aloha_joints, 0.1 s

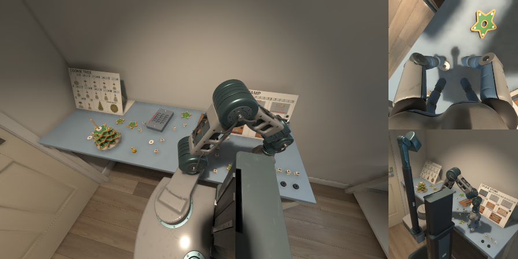R joints 105 56 17 119 0 44 -70, -300 -273 44, 0 0 -100, 0 -100 0, 59, tips 0 -39 158, 39 0 157, 0 39 157, -39 0 157. Torso joints 575. Base. Head -78 50. Camera -44 88 703, 13 -63 -77, -98 -21 0
[1.827, 0.977, 0.301, 2.073, -0.002, 0.767, -1.230, 0.37, 0.000, -0.039, 0.158, 0.039, 0.000, 0.157, 0.000, 0.039, 0.157, -0.039, 0.000, 0.157, 0.575, 0.000, 0.000, 0.000, -1.360, 0.872]

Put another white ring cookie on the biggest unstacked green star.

[1.825, 0.981, 0.338, 2.085, -0.002, 0.718, -1.230, 0.37, 0.000, -0.039, 0.158, 0.040, 0.000, 0.157, 0.000, 0.039, 0.157, -0.039, 0.000, 0.157, 0.575, 0.000, 0.000, 0.000, -1.359, 0.872]
